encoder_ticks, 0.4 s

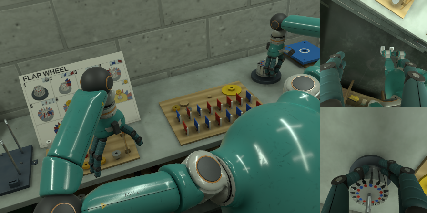R joints 125 124 -98 103 103 -89 -85, 372 -555 51, 0 -1 -100, 1 100 -1, 23, tips 0 -18 143, 12 20 146, -12 24 147. L joints 150 109 -79 127 -51 111 -32, 310 319 208, 0 0 -100, 0 -100 0, 126, tips 0 75 145, 12 -74 147, -12 -74 147. Torso joints 365. Base. Camera -274 571 777, 67 -48 -57, -65 -75 -13
3472,3456,936,3217,3217,1031,1077,23,0,-18,143,12,20,146,-12,24,147,3750,3286,1154,3498,1472,3316,1680,126,0,75,145,12,-74,147,-12,-74,147,365,0,0,2048

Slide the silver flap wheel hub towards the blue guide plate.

3472,3450,935,3212,3216,1033,1076,104,0,-61,145,12,58,147,-12,59,146,3750,3285,1154,3497,1472,3316,1680,126,0,75,145,12,-74,147,-12,-74,147,365,0,0,2048
